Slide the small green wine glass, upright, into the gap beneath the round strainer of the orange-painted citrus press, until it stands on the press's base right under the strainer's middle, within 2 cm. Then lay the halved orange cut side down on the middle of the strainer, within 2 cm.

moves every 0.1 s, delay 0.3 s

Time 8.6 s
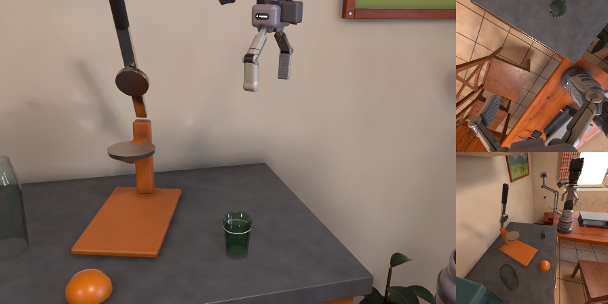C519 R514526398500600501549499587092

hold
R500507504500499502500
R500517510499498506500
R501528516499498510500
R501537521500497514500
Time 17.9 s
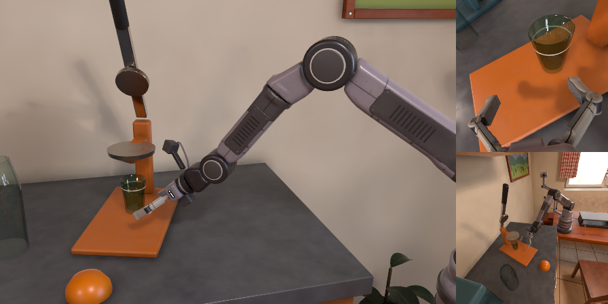C519 R456604455424560523529500596092

R491497447499490495500
R491497447499490495500
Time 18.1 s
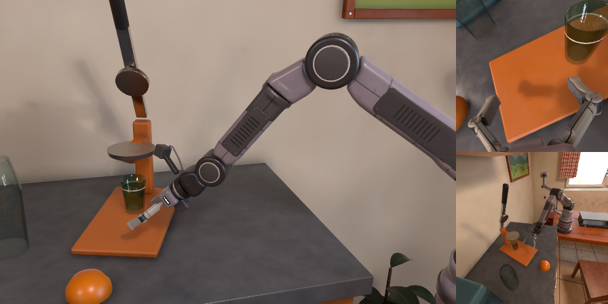C519 R454603444425563517523500597092

R491498448499491495500
R491498450499491495500
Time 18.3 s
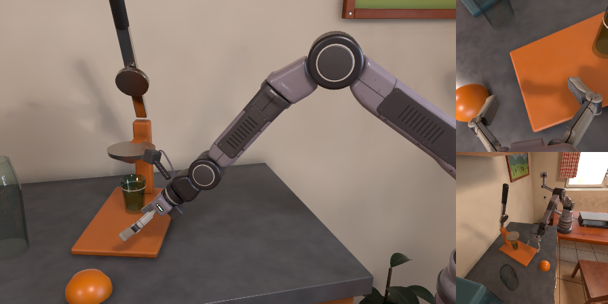C519 R452603433426566511515500599092

R493498460500493496500
R496498471500495497500
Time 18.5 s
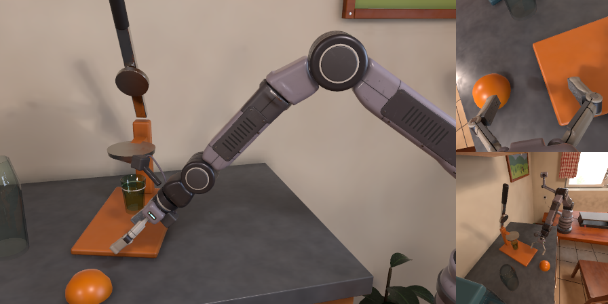C519 R451602421428569506508500600092

R498499484
hold
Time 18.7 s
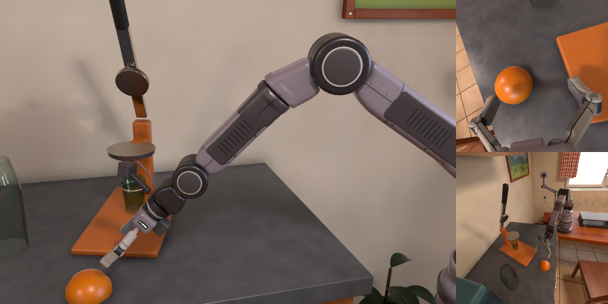C519 R449602411430572501502500600092

hold
R500500500500500500500
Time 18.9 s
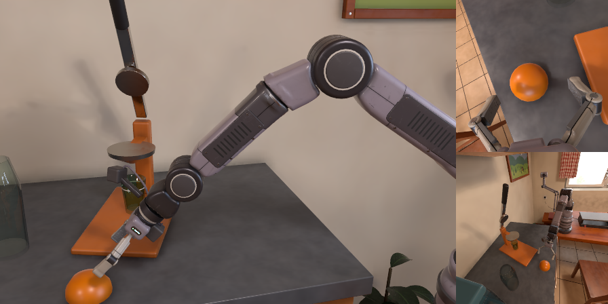C519 R449601406432573499499500600092

R499502500
R494509500
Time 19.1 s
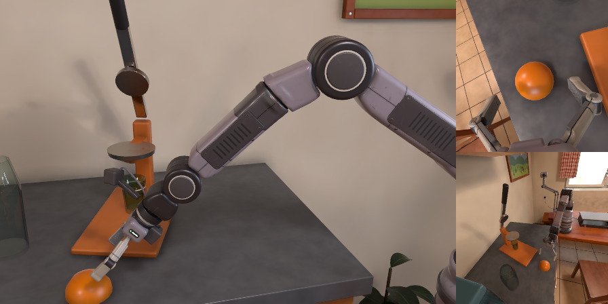C519 R449601406432573499499500600092

R489517499
R487522499
